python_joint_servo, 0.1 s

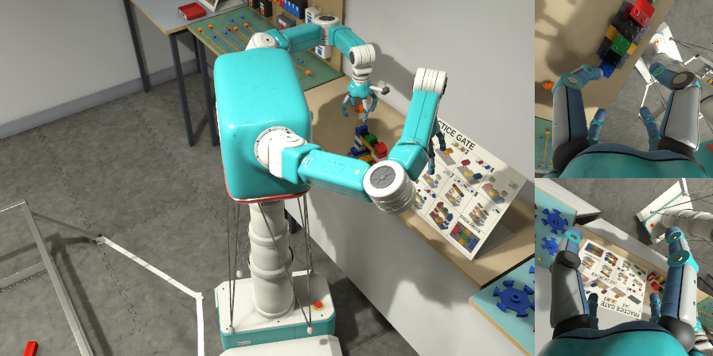R joints 86 75 -50 111 -68 110 143, 382 -293 408, -1 0 -100, -15 99 0, 126, tips 0 -73 123, 72 0 123, 0 72 123, -72 0 123. L joints 67 51 -56 125 -94 100 2, 355 172 221, 0 -1 -100, 13 -99 1, 89, tips 0 52 123, 45 0 123, 0 -51 123, -45 0 123. Torso joints 503. Base. Camera -108 -1381 1375, 6 74 -67, 99 -13 -5
right.servo_j([1.504, 1.304, -0.877, 1.942, -1.181, 1.913, 2.490])
right.gripper.move(0.126)
right.move_thumb(0.000, -0.073, 0.123)
right.move_index(0.072, 0.000, 0.123)
right.move_middle(0.000, 0.072, 0.123)
right.move_ring(-0.072, 0.000, 0.123)
left.servo_j([1.165, 0.893, -0.979, 2.179, -1.643, 1.738, 0.031])
left.gripper.move(0.089)
left.move_thumb(0.000, 0.052, 0.123)
left.move_index(0.045, 0.000, 0.123)
left.move_middle(0.000, -0.051, 0.123)
left.move_ring(-0.045, 0.000, 0.123)
torso.move(0.503)
base.move(0.000, 0.000, 0.000)

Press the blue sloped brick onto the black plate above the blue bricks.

right.servo_j([1.501, 1.304, -0.878, 1.945, -1.182, 1.910, 2.491])
left.servo_j([1.208, 0.868, -1.010, 2.187, -1.623, 1.726, 0.081])
left.gripper.move(0.081)
left.move_thumb(0.000, 0.048, 0.123)
left.move_index(0.047, 0.000, 0.123)
left.move_middle(0.000, -0.047, 0.123)
left.move_ring(-0.046, 0.000, 0.123)
torso.move(0.504)
